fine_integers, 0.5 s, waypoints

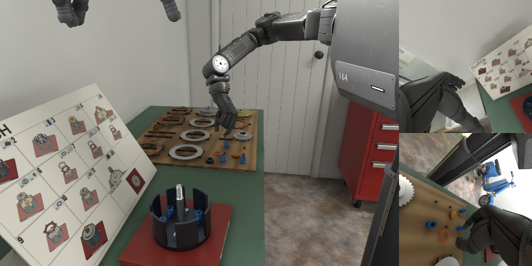R 377 -257 87, 35 12 -93, -63 76 -14, 13, tips 12 22 104, 13 58 105, 6 37 63, -8 34 56, -18 33 50. L 538 222 420, 0 0 -100, -100 0 0, 81, tips 13 10 103, 18 -89 104, 3 -90 105, -11 -90 102, -24 -88 86. Base. Camera 477 526 410, -4 -92 -38, -100 5 -3
37712,-25665,8703,-9676,25903,-173,1283,1233,2163,10399,1261,5762,10533,554,3650,6251,-828,3408,5553,-1802,3306,4994,53818,22236,41999,22208,-22197,-21,8060,1265,1035,10330,1774,-8904,10425,338,-8954,10525,-1055,-9011,10210,-2367,-8788,8574,0,0,0

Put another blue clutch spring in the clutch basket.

36159,-28862,7429,-9907,25756,-303,1276,1244,2141,10402,1214,5712,10531,550,3648,6257,-832,3422,5555,-1783,3304,4998,53838,22308,41987,22221,-22203,-8,8060,1265,1036,10330,1774,-8904,10425,338,-8954,10525,-1055,-9011,10210,-2367,-8788,8574,7,-6,3
